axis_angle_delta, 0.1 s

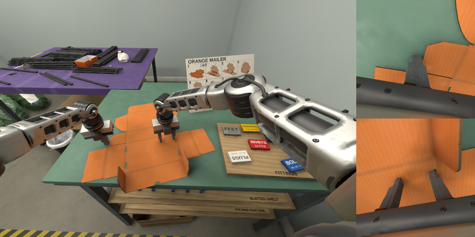R 536 -79 15, 0 0 -100, 1 -100 0, 51. L 590 201 13, 9 1 -100, 1 -100 -1, 0. Base. Head -15 43. Camera 116 -22 527, 71 -19 -67, -26 -97 0

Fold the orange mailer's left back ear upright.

right position: 0.1 -0.1 -1.8; rotation: -0.20 -0.25 -0.95 0.2; gripper: 5.2
left position: 0.2 -0.7 -0.1; rotation: -0.35 0.93 -0.12 0.3; gripper: 0.0
base: 0.0 0.0 0.0
